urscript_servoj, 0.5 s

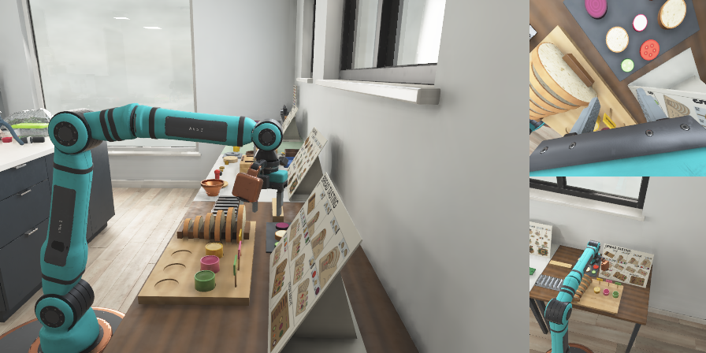R joints 24 7 87 0 85 109, 675 -276 136, 0 0 -100, 74 -68 0, 65. Base. Camera 318 -1196 520, 34 90 -27, 94 -35 1
servoj([0.4204, 0.1277, 1.5267, -0.0057, 1.4857, 1.8940])
rq_move(104)
set_base([0.000, 0.000, 0.0000])

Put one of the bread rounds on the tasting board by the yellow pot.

servoj([0.3110, 0.2226, 1.5130, 0.0048, 1.4039, 2.1519])
set_base([0.000, 0.000, 0.0001])
